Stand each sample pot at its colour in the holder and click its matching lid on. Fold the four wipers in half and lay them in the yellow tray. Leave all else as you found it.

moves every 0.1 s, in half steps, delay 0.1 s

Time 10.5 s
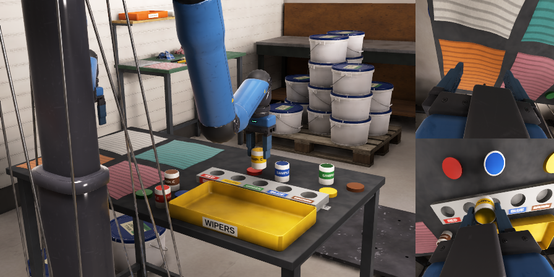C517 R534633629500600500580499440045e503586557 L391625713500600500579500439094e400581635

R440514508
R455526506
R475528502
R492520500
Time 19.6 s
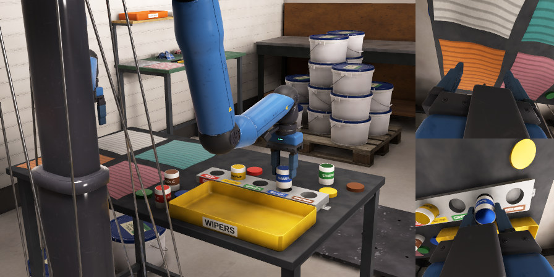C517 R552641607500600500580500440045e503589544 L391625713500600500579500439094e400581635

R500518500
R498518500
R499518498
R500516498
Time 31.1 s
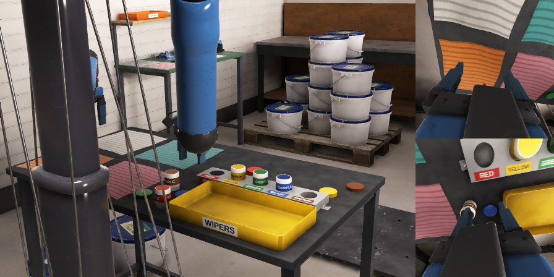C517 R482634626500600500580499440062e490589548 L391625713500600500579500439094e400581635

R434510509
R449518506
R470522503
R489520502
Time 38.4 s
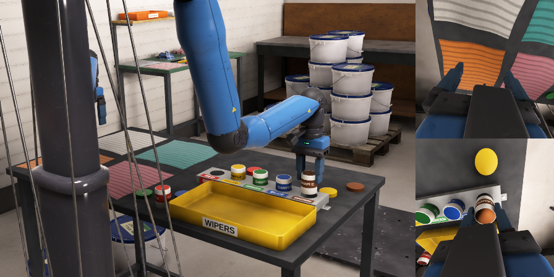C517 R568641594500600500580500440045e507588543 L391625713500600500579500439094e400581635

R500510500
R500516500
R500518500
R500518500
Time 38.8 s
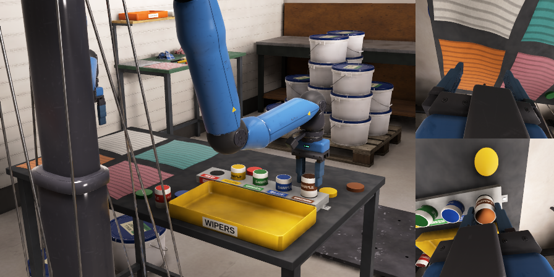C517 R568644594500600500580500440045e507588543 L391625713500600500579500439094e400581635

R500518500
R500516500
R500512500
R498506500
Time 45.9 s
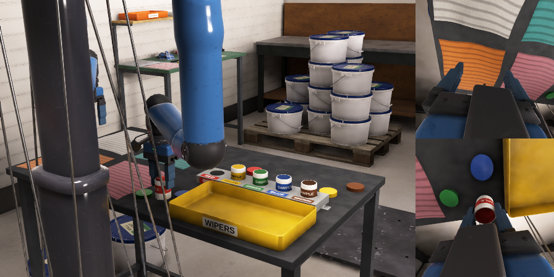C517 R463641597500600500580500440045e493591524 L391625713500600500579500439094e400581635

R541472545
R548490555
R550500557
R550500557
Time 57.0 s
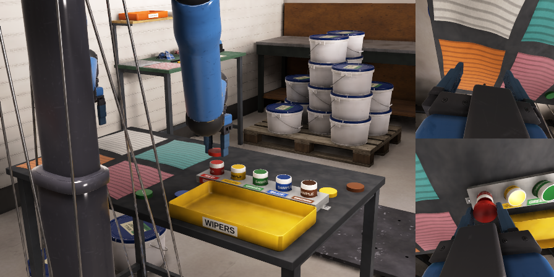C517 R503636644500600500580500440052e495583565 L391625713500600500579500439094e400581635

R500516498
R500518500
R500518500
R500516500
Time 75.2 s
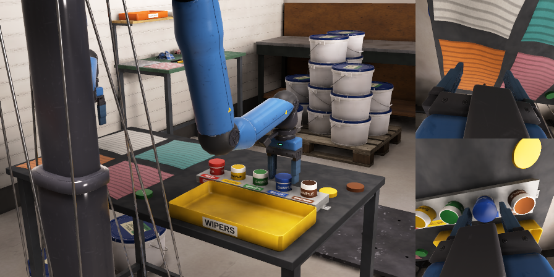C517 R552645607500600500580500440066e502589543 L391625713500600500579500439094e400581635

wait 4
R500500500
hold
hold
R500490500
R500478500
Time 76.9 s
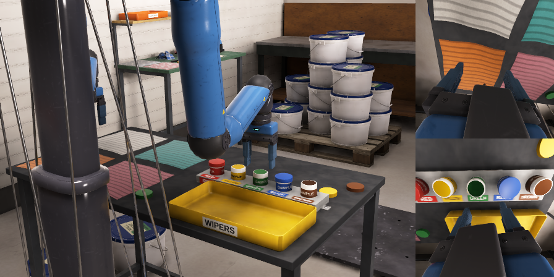C517 R534634608500600500588500453066e497590539 L390625713500600500579500439094e400581635

R416502508502478500500
R416502508501478502500
R416502508500478502500
R416502508500478502500
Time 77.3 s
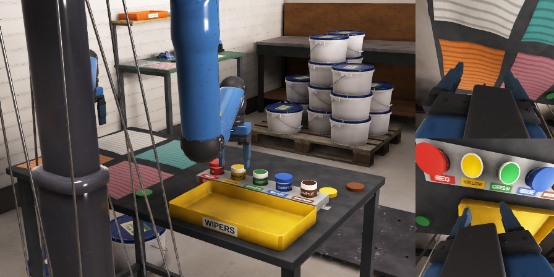C517 R513634610501600500596500471066e493591535 L391625713500600500579500439094e400581635

R416502508500478502500
R416502508500478502500
R416502508500478502500
R416502508502478500500
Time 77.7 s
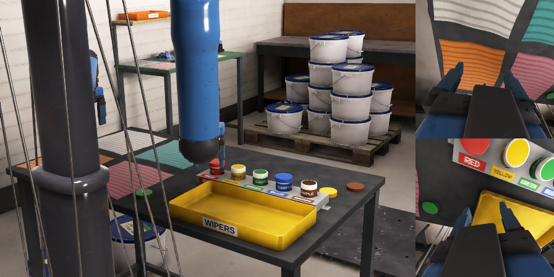C517 R494635612500600499599500488066e491591534 L391625713500600500579500439094e400581635

R416502508502478500500
R415502510500478502500
R415502510500478502500
R416502508500478502500
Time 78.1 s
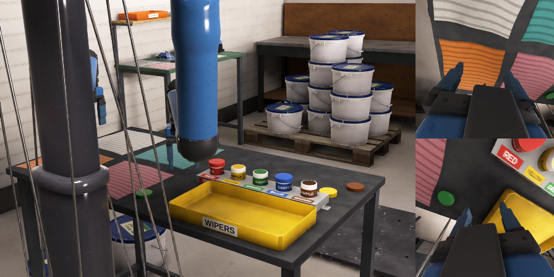C517 R475635614501600500600499505066e490590536 L391624713500600500579500439094e400581635

R418500509500478502500
R441500506500484502500
R474500504
hold
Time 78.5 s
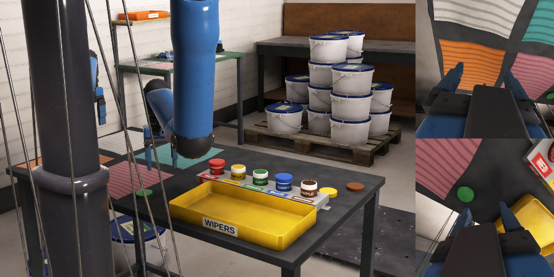C517 R461636615500600499598500518066e487590541 L390625713500600500579500439094e400581635

hold
hold
R500500500
R498502500
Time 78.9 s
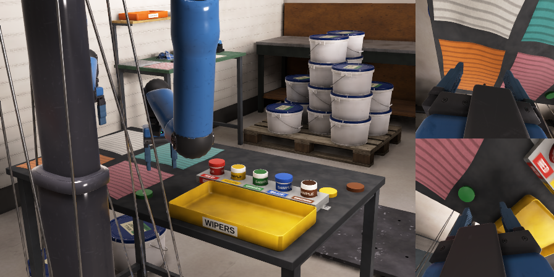C517 R461636615500600500598500518066e487590541 L391625713500600500579500439094e400581635

hold
hold
hold
R511498498500504500500 L506500491500502500500
R526496496500506500500 L511502480500506500500
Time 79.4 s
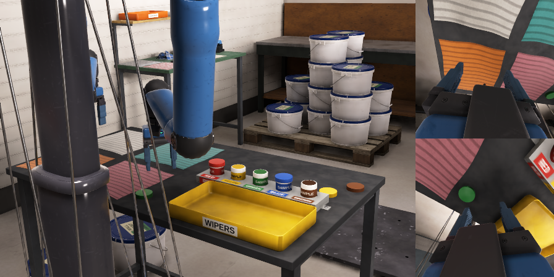C517 R460636615500600500598500518066e487590541 L390625713500600500579500439094e400581635

R545496492502512500500 L519504465500510500500
R562496490502516500500 L525504455500514500496
R577494488500520500500 L534504442500518500500
R588494486500524498500 L539506433500520500493
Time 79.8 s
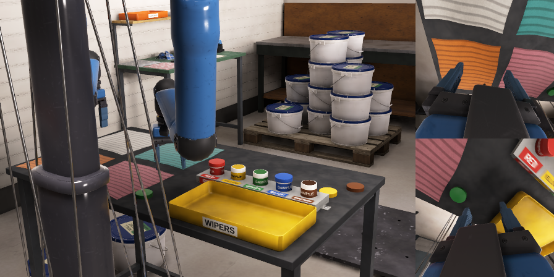C517 R470635614499600500600501509066e489590538 L394625706500600500575500434094e402584629

R592492487500526498500 L540508429500520500500
R594492488500526500500 L540508429498522500491
R594494488500526500500 L540508429498522500500
R594494486499526498500 L540510429500522500500
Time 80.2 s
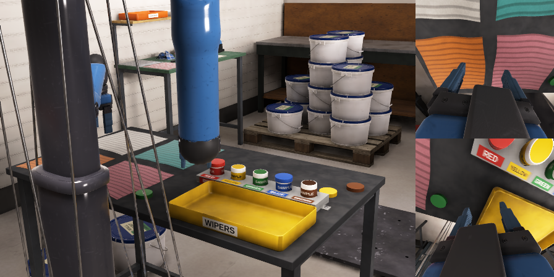C517 R490633611499600501600501490066e491591533 L403627691500600500563500422085e405589614

R594494488499524498500 L540510427500522500500
R593494490500524498500 L540508427498522500495
R594498494500520498500 L542508430498522500500
R595500498499514498500 L542508430500522498500
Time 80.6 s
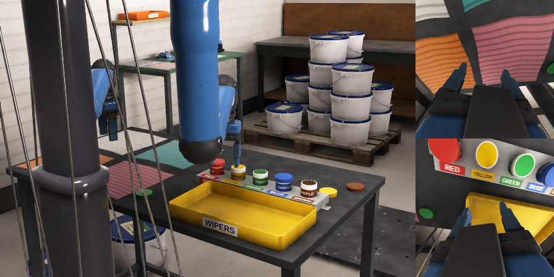C517 R510632609499600501596501472066e492591533 L412629675499600500549500413080e406591598

R595502500499512498500 L540508427500522498500
R595502500500512498500 L540508427498520500496
R596502503500514498500 L540508429498520500500
R596502503500514498500 L540508429500522500500
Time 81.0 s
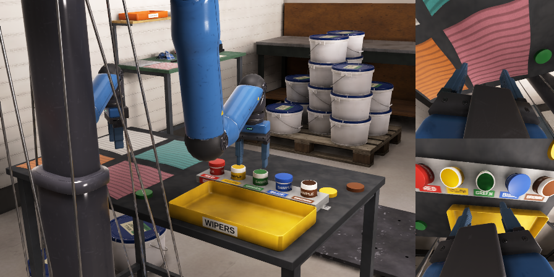C517 R528633608499600500593501463066e496590538 L420630661500600500536500407076e403590584

R594502502500512498500 L540508429500522500500
R594502502499512498500 L542508430499522498495
R594502502498512500500 L542508430499522498500
R596502503500512500500 L540510427498522500500
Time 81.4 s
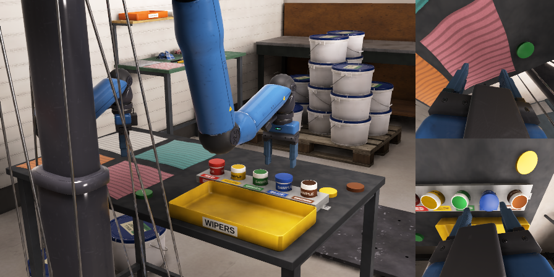C517 R549633608500600501589501454066e504588546 L429632646499600501520501402071e394588573

R594502502500512498500 L542510430500522500500
R595502500500514498500 L542514430500522498497
R592508502500514498500 L538526437499516498500
R584518502500512498500 L534538446498510500500
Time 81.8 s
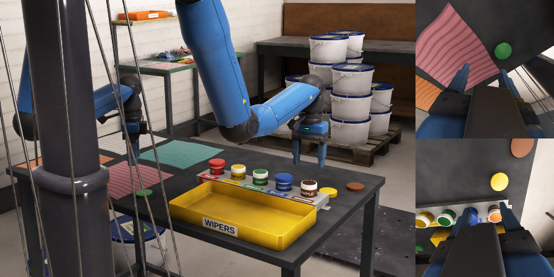C517 R573634609499600500583501444066e516584553 L439635628499600501500501400068e382585573

R555538501 L526544459498504500500
R526550502500502498500 L519540472
R508542500 L512530482
R500526500 L507518489
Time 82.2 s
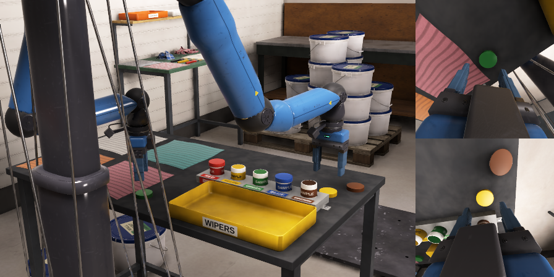C517 R586642609500600500580500440066e525579558 L445643618499600500496500400068e376584578

R498512500500500500500 L503508495
hold
hold
hold
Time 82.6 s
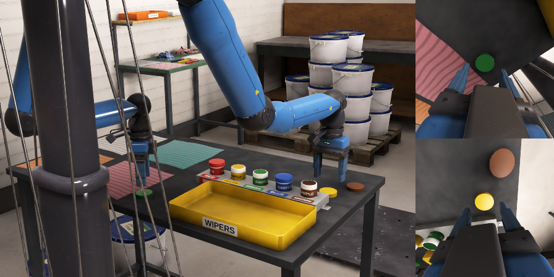C517 R586646609500600500580500439066e525579558 L446646617500600500496500400068e376584579

R498510501 L500508498
R498520501 L500518498
R498528500 L500526498
R498532500 L502532499
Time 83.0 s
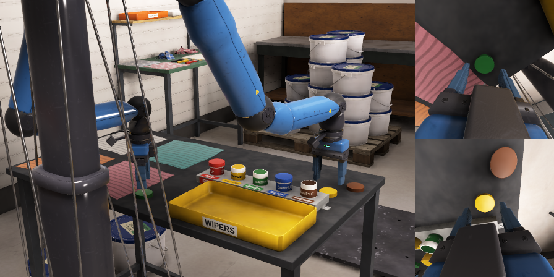C517 R586649609500600500580500439066e525579558 L446649617500600500496500400068e376584579

R498534501 L500534498
R500532502 L500532500
R500526500 L500526500
R500520500 L500520500
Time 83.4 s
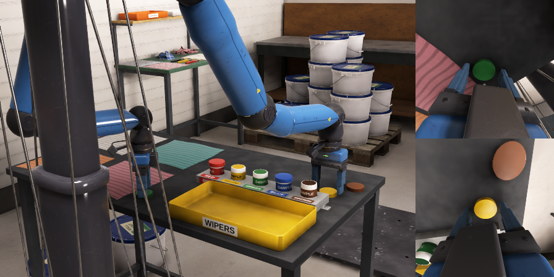C517 R586656609500600500580500439066e526578559 L447656617500600500496500400068e377585580

R500512500 L498512500
hold
hold
R500500500500500500460 L500498500500500500460
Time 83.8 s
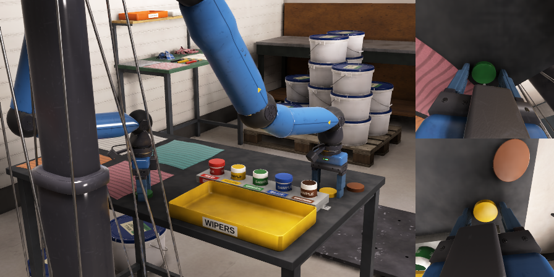C517 R586658609500600500580500439066e527578560 L446658617500600500496500400068e377585580

R500500500500500500460 L502500500500500500460
R500500500500500500460 L500500500500500500460
hold
L500500500500500500460
R500500498500500500460 L500500500500500500460
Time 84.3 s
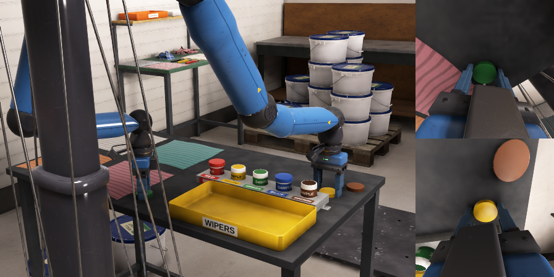C517 R586658609500600500580500439052e527578560 L446658617500600500496500400052e377585580

R500500500500500500490 L500500500500500500490
R500500500500500500490 L500500500500500500490
R500500500500500500490 L500500500500500500490
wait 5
R500490500
R500478500
R500458500
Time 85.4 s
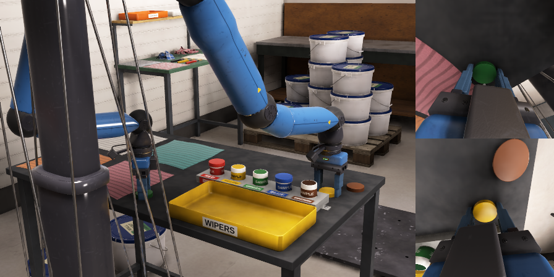C517 R586658609500600500580500439051e527578559 L446658617500600500496500400051e377585580

R500442500
R500432500
R496428501
R484434508
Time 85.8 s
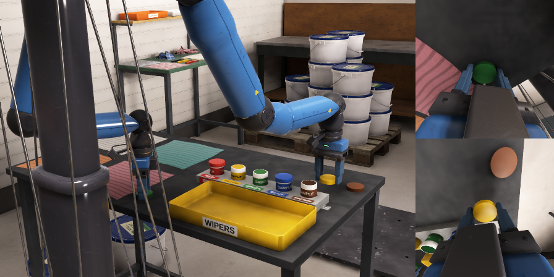C517 R586648609500600500580500439051e525579558 L446658617500600500496500400051e377585580

R467446519
R452466529
R440486537
R433494539
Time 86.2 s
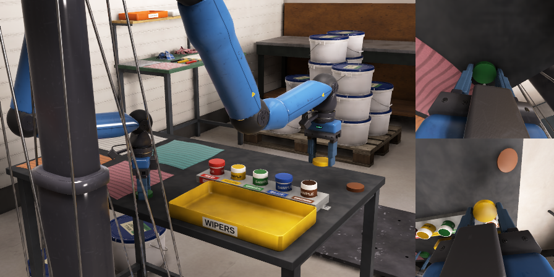C517 R581634612501600500580500439051e521581558 L446658617500600500496500400051e377585580

R433496539
R435496540
R435494538
R433494537
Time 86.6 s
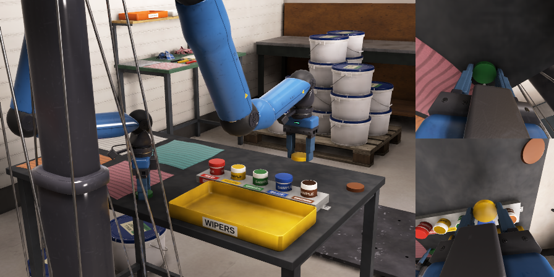C517 R564633622500600500580500439051e515582559 L446658617500600500496500400051e377585580

R432496533
R430498524
R426498515
R423498510
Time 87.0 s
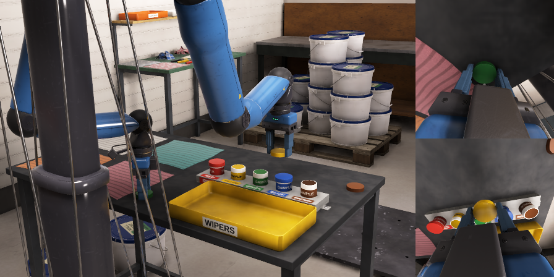C517 R549632629501600500580500439051e509583560 L446658617500600500496500400051e377585580

R424500508
R424500506
R426500507
R433504506
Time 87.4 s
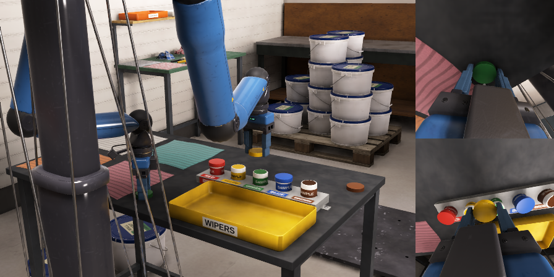C517 R532632631501600500580500439051e502586558 L446658617500600500496500400051e377585580

R443508505
R465514502
R487516501
R498512501
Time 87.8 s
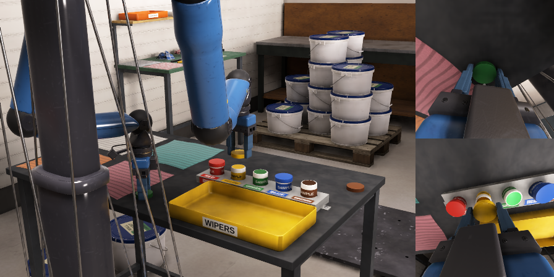C517 R520634632500600500580500439051e499587556 L446658617500600500496500400051e377585580

hold
hold
hold
R498504500
R498510500
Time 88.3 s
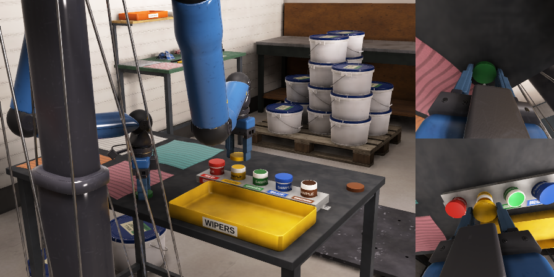C517 R520635632500600500580500439051e498587556 L446658617500600500496500400051e377585580

R499514498
R499516498
R500516500
R500516500
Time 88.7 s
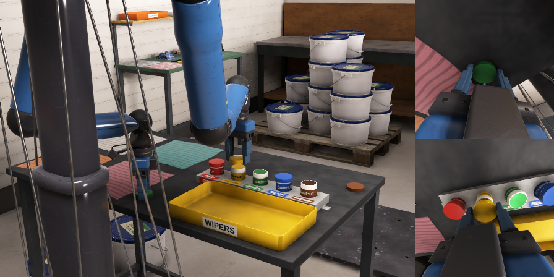C517 R520638632500600500580500439051e498587555 L446658617500600500496500400051e377585580

R500514500
R500516500
R500516500
R500514500
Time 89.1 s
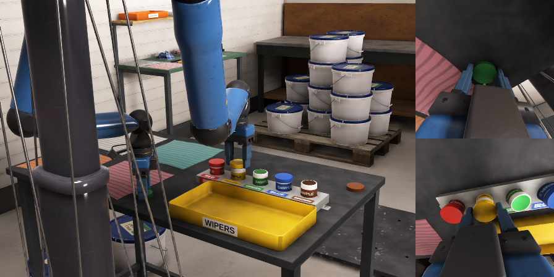C517 R520642632500600500580500439051e498587555 L446658617500600500496500400051e377585580

R500516500
R500516500
R500516500
R500522498 L502500500
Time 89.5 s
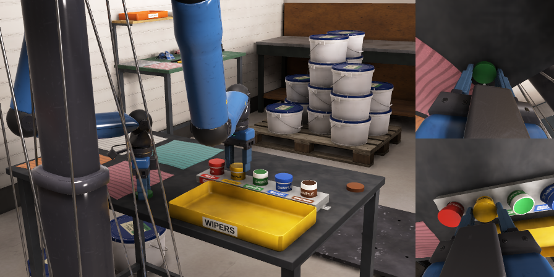C517 R520644632500600500580500439051e498587555 L446658616500600500496500400051e377585580

hold
hold
R499516498
R499510498
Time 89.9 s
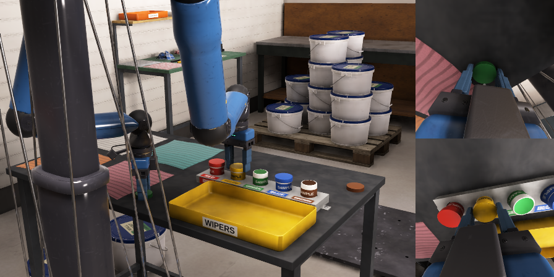C517 R520645632501600500580500439051e498587555 L446658616500600500496500400051e377585580

R499502498
R499496498
R500490500
R500486500
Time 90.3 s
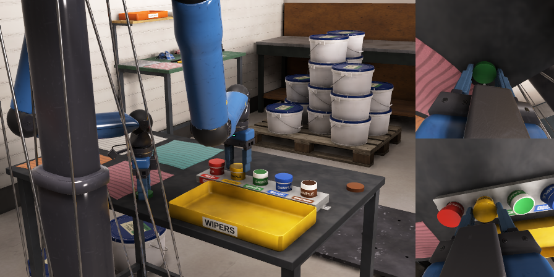C517 R520644632500600500580500439051e498587554 L447658617500600500496500400051e377585580

R500490500
hold
R500498500
hold
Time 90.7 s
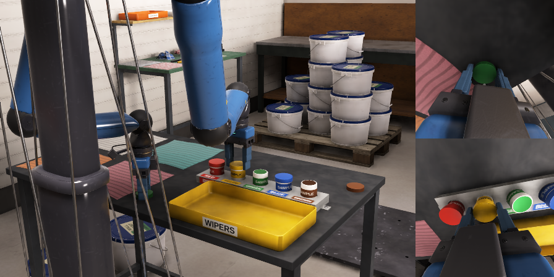C517 R520643632500600500580500439051e498587555 L446658617500600500496500400051e377585580

hold
R500502500
R500506500
R500508500
R500508500
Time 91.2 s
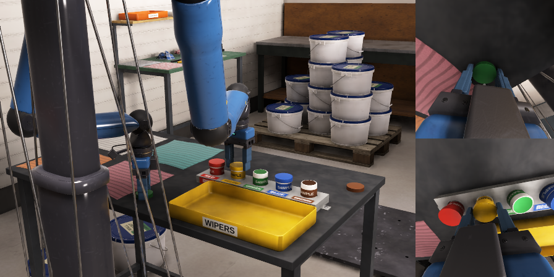C517 R520644632500600500580500439051e498587555 L446658617500600500496500400051e377585580

hold
hold
R500500500500500500515
hold
hold
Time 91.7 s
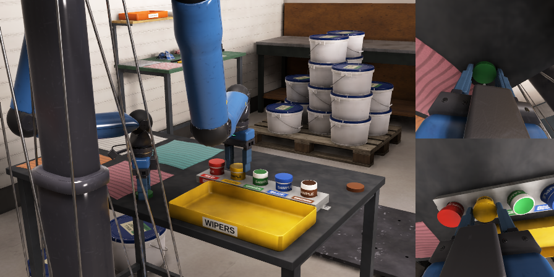C517 R520645632500600500580500439051e498587555 L446658617500600500496500400051e377585580

hold
hold
hold
R500492500 L500490500
R500482500 L500476500
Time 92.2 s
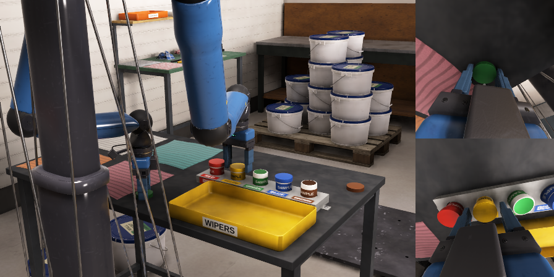C517 R520645632500600500580500439066e498587555 L446658617500600500496500400051e377585580

R500466498 L500458500
R505456497 L500442500
R522456495 L498432500
R541464493 L502428499
